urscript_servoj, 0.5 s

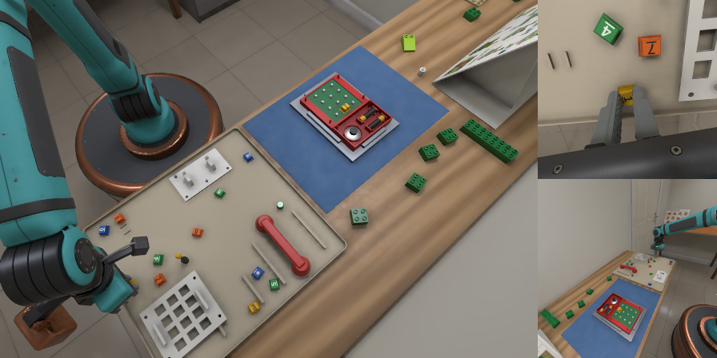R joints 38 7 106 0 67 60, 567 -394 24, 0 0 -100, 99 -13 0, 14. Camera 846 -274 646, -27 33 -91, 81 59 -3
servoj([0.6593, 0.1209, 1.8548, -0.0033, 1.1618, 1.0456])
rq_move(223)

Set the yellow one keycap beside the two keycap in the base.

servoj([0.5958, 0.0646, 1.8033, -0.0033, 1.2701, 1.1129])
rq_move(255)
